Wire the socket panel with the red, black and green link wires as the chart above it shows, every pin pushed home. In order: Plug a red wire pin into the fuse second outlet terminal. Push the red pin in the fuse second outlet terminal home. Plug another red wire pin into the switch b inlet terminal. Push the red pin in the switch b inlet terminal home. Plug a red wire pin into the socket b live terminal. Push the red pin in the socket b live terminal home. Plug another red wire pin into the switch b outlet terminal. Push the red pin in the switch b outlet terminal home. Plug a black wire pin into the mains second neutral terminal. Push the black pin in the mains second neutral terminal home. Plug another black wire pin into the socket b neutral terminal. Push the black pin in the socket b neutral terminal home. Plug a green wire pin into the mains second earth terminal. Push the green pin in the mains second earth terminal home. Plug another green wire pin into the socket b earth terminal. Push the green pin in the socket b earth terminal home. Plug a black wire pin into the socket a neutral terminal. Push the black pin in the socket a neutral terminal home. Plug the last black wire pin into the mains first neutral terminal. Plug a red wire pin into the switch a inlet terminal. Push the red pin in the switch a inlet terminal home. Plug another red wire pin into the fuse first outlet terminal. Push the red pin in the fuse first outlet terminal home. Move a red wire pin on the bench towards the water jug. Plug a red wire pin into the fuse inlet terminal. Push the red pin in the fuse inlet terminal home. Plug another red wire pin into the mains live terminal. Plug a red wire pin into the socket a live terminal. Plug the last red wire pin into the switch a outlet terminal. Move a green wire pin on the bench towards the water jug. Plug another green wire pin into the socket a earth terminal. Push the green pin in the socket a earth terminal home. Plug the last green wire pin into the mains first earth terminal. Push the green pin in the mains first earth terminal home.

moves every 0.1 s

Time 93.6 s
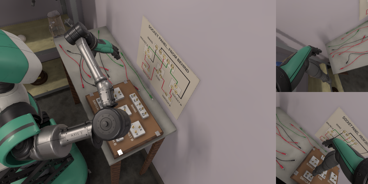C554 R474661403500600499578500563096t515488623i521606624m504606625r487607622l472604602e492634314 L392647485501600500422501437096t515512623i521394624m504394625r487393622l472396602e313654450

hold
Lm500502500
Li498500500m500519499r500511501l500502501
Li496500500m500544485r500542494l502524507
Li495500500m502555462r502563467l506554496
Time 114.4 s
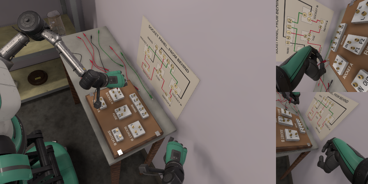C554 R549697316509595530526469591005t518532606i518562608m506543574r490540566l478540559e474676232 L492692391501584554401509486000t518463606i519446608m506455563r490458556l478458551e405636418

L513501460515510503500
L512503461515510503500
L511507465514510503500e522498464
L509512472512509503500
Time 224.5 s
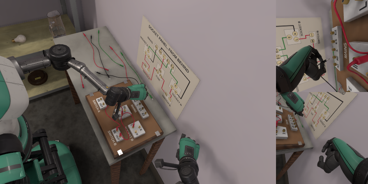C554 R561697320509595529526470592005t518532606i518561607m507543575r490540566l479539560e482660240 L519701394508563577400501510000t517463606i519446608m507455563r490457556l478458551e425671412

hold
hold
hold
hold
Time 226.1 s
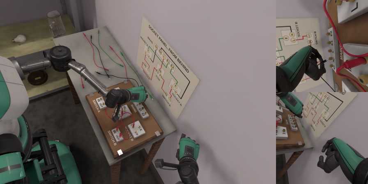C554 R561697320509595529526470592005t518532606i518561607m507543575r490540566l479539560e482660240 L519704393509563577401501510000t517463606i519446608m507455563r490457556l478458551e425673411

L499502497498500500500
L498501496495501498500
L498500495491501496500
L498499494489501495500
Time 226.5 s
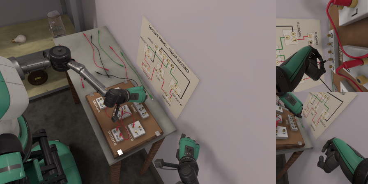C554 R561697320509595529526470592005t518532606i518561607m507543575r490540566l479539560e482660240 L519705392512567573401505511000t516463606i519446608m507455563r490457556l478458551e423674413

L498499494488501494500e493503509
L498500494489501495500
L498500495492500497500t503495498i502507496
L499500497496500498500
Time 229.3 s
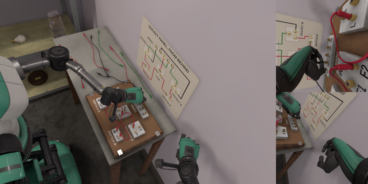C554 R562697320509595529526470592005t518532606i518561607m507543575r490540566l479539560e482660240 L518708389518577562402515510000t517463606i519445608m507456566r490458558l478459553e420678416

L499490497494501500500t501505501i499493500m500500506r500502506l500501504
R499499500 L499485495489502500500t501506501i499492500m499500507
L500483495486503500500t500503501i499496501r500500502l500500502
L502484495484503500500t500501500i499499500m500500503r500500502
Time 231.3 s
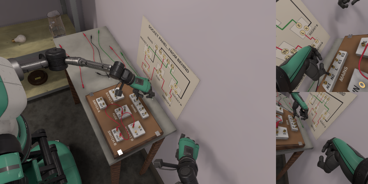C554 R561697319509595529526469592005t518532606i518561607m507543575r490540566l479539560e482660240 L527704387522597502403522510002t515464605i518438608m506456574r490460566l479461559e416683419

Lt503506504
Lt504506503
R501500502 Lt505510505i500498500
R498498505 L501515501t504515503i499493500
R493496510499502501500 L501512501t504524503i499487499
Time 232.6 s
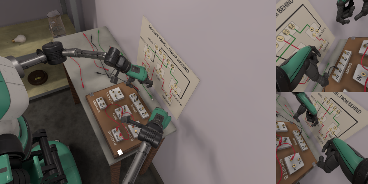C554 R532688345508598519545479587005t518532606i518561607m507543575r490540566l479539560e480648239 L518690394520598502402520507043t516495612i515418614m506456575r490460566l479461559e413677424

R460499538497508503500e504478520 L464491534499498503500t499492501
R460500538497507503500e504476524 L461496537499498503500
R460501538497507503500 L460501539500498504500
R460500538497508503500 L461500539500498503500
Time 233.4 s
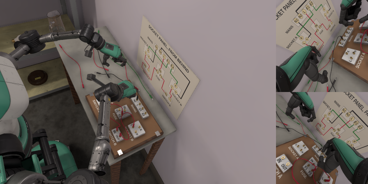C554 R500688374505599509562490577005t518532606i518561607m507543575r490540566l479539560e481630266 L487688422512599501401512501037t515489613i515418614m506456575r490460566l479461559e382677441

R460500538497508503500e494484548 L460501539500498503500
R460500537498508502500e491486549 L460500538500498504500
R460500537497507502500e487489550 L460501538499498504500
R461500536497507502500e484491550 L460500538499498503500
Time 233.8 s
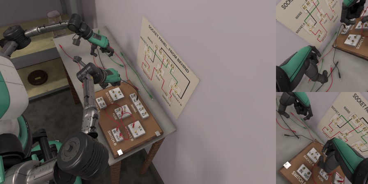C554 R483688389503600504571495570005t518532606i518561607m507543575r490540566l479539560e477624286 L469688438508600501400508498037t515489613i515418614m506456575r490460566l479461559e364675443

R464502533497507502500e484495544 L460502538500498503500
R470502528498506502500e485498538 L461500538500498503500
R478503520499504502500 L461501538499498504500
R487503512499502501500 L461501537499498504500
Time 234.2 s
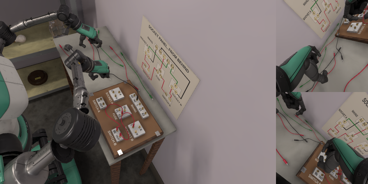C554 R469689401500600500577499564005t518532606i518561607m507543575r490540566l479539560e470623302 L450689455503600500400503495037t515489613i515418614m506456575r490460566l479461559e348670442

R494502505 L464501534500498503500
L469500530500498503500
R500499500 L477500522
L485500514
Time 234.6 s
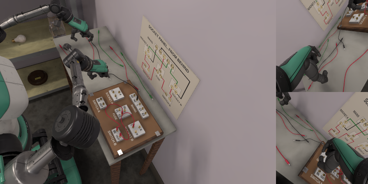C554 R468690402500600500577500564005t518532606i518561607m507543575r490540566l479539560e469623304 L438689465501600500400500493037t515489613i515418614m506456575r490460566l479461559e338666439

L493500507
L498500502
hold
hold
R500504504501498500500 L500500511
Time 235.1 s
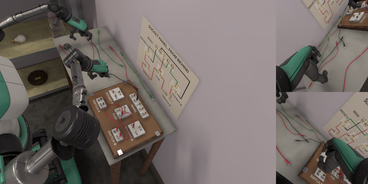C554 R468690402500600500577500564005t518532606i518561607m507543575r490540566l479539560e469623304 L436689467500600500400500493037t515489613i515418614m506456575r490460566l479461559e337665439

R499509510501496500500 L500501522
R498517518500492501500 L500501527
R498523525501487501500 L500501526500499501500
R497530531501484501500e504524519 L500501516
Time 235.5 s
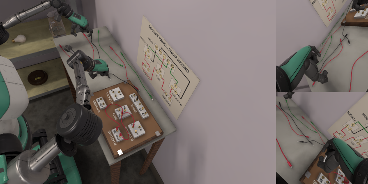C554 R467695407499600500571500570005t518532606i518561607m507543575r490540566l479539560e471628309 L436690475500600500400500493037t515489613i515418614m506456575r490460566l479461559e342668441

R497533534502482502500e506533521
R496534536502481502500e510549522 Le500500500
R496535536502481501500e509559522 L500499500
R497533533502483501500e503557520
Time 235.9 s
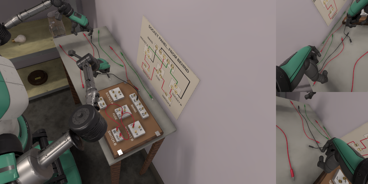C554 R465710423496600501548501588005t518532606i518561607m507543575r490540566l479539560e473647319 L436690478499600500400499492037t515489613i515418614m506456575r490460566l479461559e343668441

R498530528502486501500e498551516
R499524520502490501500e496540512
R499518512502493501500e497530506
R500511506e498519503
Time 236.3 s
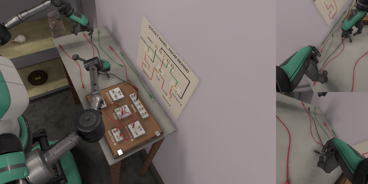C554 R464721432494600502533500594005t518532606i518561607m507543575r490540566l479539560e472664324 L436690478499600500400499492037t515489613i515418614m506456575r490460566l479461559e343668441

R500506501e500512501
hold
hold
R500499500
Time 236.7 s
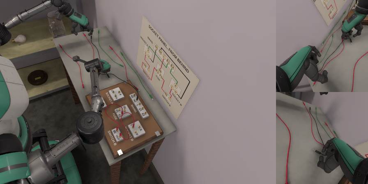C554 R464722433494600503532499595005t518532606i518561607m507543575r490540566l479539560e472667324 L436690478499600500400499492037t515489613i515418614m506456575r490460566l479461559e343668441

hold
hold
R499502502499499499500
R499505505499498499500e494509506
R499507506500497500500e494513506
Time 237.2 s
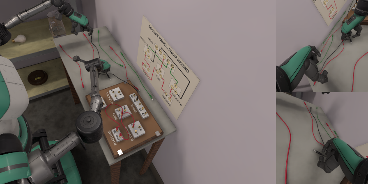C554 R464724434495600502530500595005t518532606i518561607m507543575r490540566l479539560e471668325 L436690478499600500400499492037t515489613i515418614m506456575r490460566l479461559e343668441

R499509506500497500500e494513505
R500508505
R500507503
R500505502
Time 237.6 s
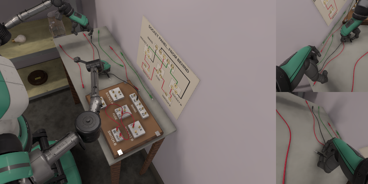C554 R464727436495600502528500596005t518532606i518561607m507543575r490540566l479539560e468672327 L436690478499600500400499492037t515489613i515418614m506456575r490460566l479461559e343668441

R500504501
hold
hold
Ri499500501
Rt500500501
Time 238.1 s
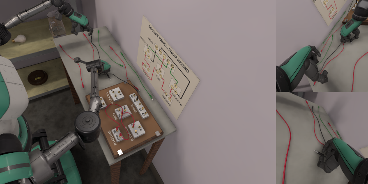C554 R463727436495600502528500596005t517532606i518561607m507543575r490540566l479539560e468673327 L436690478499600500400499492037t515489613i515418614m506456575r490460566l479461559e343668441

Rt500502501i500498501
R501501500t500505500i500496500
Ri501495500
Ri501495500
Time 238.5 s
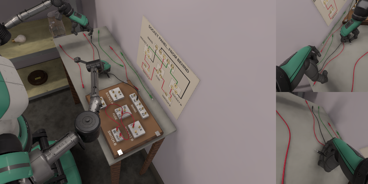C554 R464727437495600502528500596000t517536606i519557607m507543575r490540566l479539560e468673327 L436690478499600500400499492037t515489613i515418614m506456575r490460566l479461559e343668441

Ri500496500
Rt500498500i500499500
Rt500500498i500498498m500500498r500500498l500500498
Rt501503497i501496497m500500497r500500497
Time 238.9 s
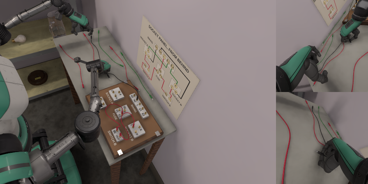C554 R464727437495600502528500596000t517535605i519556607m507543574r490540565l479539559e468673327 L436690478499600500400499492037t515489613i515418614m506456575r490460566l479461559e343668441

Rt501505498m500500497r500500497l501500497
Rt501505498i501496499m500500497r500500497
Rm500500497r500500497l501501497
Rm500500497r500500497
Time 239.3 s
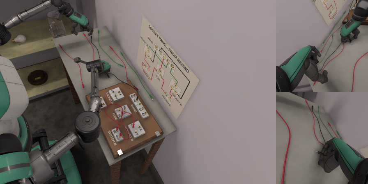C554 R464727436495600502528500596000t518537605i519555607m507543570r490540561l479540555e468673327 L436690478499600500400499492037t515489613i515418614m506456575r490460566l479461559e343668441

Ri500495499m500500497r500500497l500500498
Ri500495498m500500497r500500497l500500498
Rt500505498m500500497l500500498
hold
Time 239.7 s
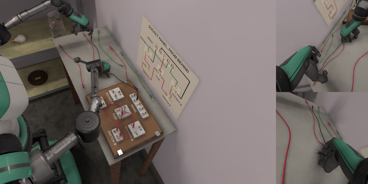C554 R464727436495600502528500596000t518537605i519554607m507543566r490540558l479540553e468673327 L436690478499600500400499492037t515489613i515418614m506456575r490460566l479461559e343668441

Rm500500497r500501498l500501498
R500500499 L500500499t500497496i500503496
R500497499 L504499496500502499500t501492494i501508494
R500493499t501505498m500501499r499502499l500501499 L508498493499504497500t502488495i502511495
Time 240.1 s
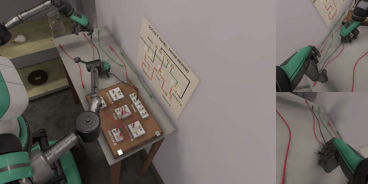C554 R464727436495600502528500596000t517537605i519555607m507543563r491541556l478541551e468673327 L437690477500600500400500494029t516484608i516424609m506456575r490460566l479461559e343668441

R502486496499501499500 L516498487498507495500t502490497i502510498
R504478491498502498500 L522498480497510494500t501489499i501509500
R509470484497503496500 L528497474496513493500i501505500
R512464477496504494500 L532496471496515492500i501506500e520509503
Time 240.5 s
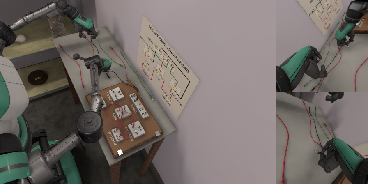C554 R467717431499600499532501595000t517537605i519555607m507544563r490543556l478542551e471668325 L447689469509599495401509509012t517472607i518434608m506456575r490460566l479461559e348671442

R516461471495506492500 L534497470496515491500t501496500i501505500e523508503
R517459467494507492500 L534497470495515491500t500505499i500503499e525510502
R518460465493507492500 L534497470495516491500t500499498i500506497m500500498r500499498l500500499e528511501
R518463464493507492500e509470479 L534496470495516491500t500499500i500501500m499500500r500499500l500500501
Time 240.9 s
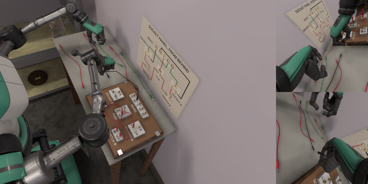C554 R474703419509599492540504592000t517537605i519555607m507544563r490543556l478542551e477657317 L461688458518597487406521528010t517472606i518438607m506456574r490460565l479461559e358675443

R520469462493507491500 L534496471495515491500r500500501l500500501
R522477459493507491500 L533497470496515491500t500498501m500500501l500500501
R524487455493507491500 L534497470496515491500t500497498i500503498m500500499r500500499l500500499
R526494452493507492500e511488469 L534496470495515491500t500499500i499500500m501500500r499500500l500500499
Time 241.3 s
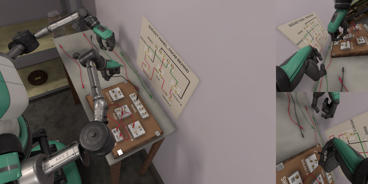C554 R485692400522596481551505586000t517537605i519555607m507544563r490543556l478542551e481648306 L477686444527593474420537548004t517468606i518440607m506457574r490460565l479461559e373680442

R527498451493507492500e510489467 L534496470495515491500i500499500r500500501
R527500450493507491500e509492466 L534497470496516491500m500500501r500500501
R527501450493507491500e507493468 L534497471496515491500
R527500450493507491500 L533497471496515491500
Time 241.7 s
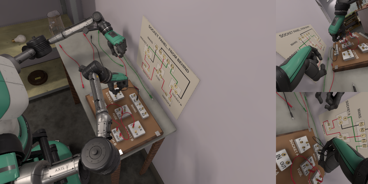C554 R497692379532590471560505580000t517537605i519555607m507544563r490543556l478542551e486644292 L492685432532587462438549561006t517468607i518438608m506457574r490460566l478461559e390681437

R527500450493508492500 L529498473496514492500l500500501
R527499451493508492500 L526496477497512493500
R526499451493507491500e501496468 L519497484498508495500
R526500451493507491500e499495468 L512498490498505497500
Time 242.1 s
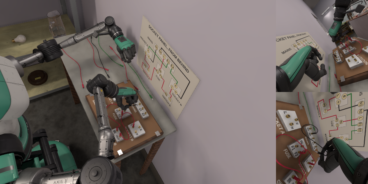C554 R510691359539582459568504573000t517537605i519555607m507544563r490543556l478542551e488643278 L503684423532582453453557568006t517468607i518438608m506457574r490460566l478461560e406679430

R525502452493507491500 L505499495
R524506455493507491500
R521512462494507492500
R517519470495506494500
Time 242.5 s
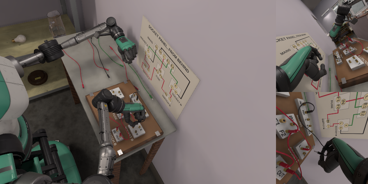C554 R520695341544574449575501566000t517537605i519555607m507544563r490543556l478542551e488644266 L503684422532582452454558568006t517468607i518438608m506457574r490460566l478461560e408678428

R510523481496504495500
R505522490497502497500e502507499
R502516497e501502502
R501509500
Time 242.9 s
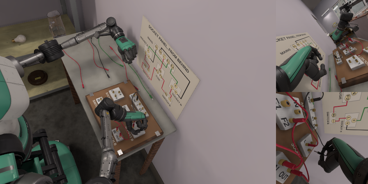C554 R522703337545570445577500564000t517537605i519555607m507544563r490543556l478542551e488647265 L503684423532582453454557568006t517468607i518438608m506457574r490460566l478461560e408679428

hold
R499501499
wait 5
R499499500
hold
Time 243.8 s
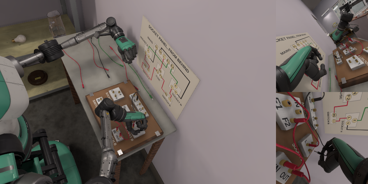C554 R522703337545570445577500564000t517537605i519555607m507544563r490543556l478542551e488647265 L503684422532582453454557568006t517468607i518438608m506457574r490460566l478461560e408678428

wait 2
R499501500
R499503500
R499504500
R499505500
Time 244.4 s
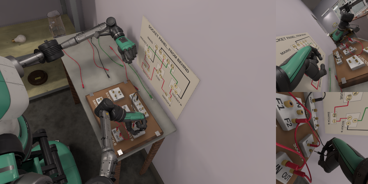C554 R522704337545570445577500564000t517537605i519555607m507544563r490543556l478542551e488648265 L503684422532582453454557568006t517468607i518438608m506457574r490460566l478461560e408678428

R498506500
R498505500
R499503501
R498502502501500499500
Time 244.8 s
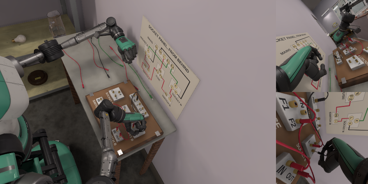C554 R521706337545570445577500564000t517537605i519555607m507544563r490543556l478542551e489649266 L503684422532582453454557568006t517468607i518438608m506457574r490460566l478461560e408678428

R497502502503500499500
R496501503505500498500
R494500503508500497500
R493500504509499497500
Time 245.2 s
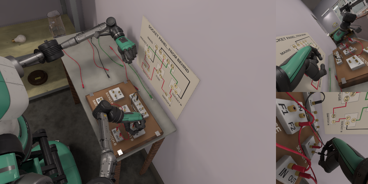C554 R520706338547573450577493563000t516537605i519555607m507544563r490543556l478542551e489649264 L503684422532582453454557568006t517468607i518438608m506457574r490460566l478461560e408678428

R494501504508499497500
R496502503506500498500
hold
hold
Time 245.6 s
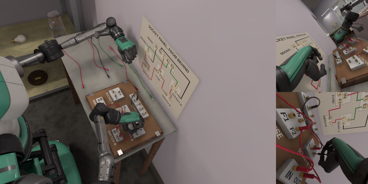C554 R519706340549576457577485563000t517537605i519555607m507544563r490543556l478542551e489651263 L503684422532582452454558568006t517468607i518438608m506457574r490460566l478461560e408679428

hold
R499501500t502508497i502492496m500501500
R500502500t502510495i502490494
R500504500
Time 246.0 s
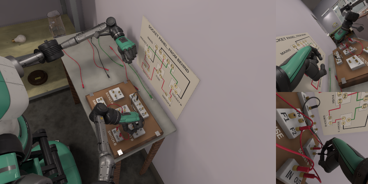C554 R518706339550576457577485563000t517537605i520555607m507545563r490543556l478542551e489651263 L503684422532582453454557568006t517468607i518438608m506457574r490460566l478461560e408678428

R500505499t502511495i500489494
R499507499i500489494
R499509499
R499510498
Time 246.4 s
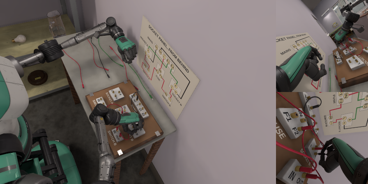C554 R518708340550576457577485563000t515538605i519555607m507545563r490543556l478542551e489652263 L503683423533582453454558568006t517468607i518438608m506457574r490460566l478461560e408678428

R500509498
R501509498
hold
hold
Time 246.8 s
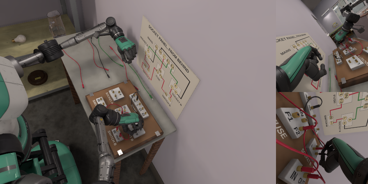C554 R518708340550576458576484563000t514538605i519555607m507545563r490543556l478542551e489652263 L503683422533582453454558568006t517468607i518438608m506457574r490460566l478461560e408678428

R500507498
R500506499t504506497i501493496m500499502r500499502l500499501
R500504499t503499500i500501499m500499506r500498507l501498505
R500502499t503495502i499506500m499499510r500498506l500499506e500498500
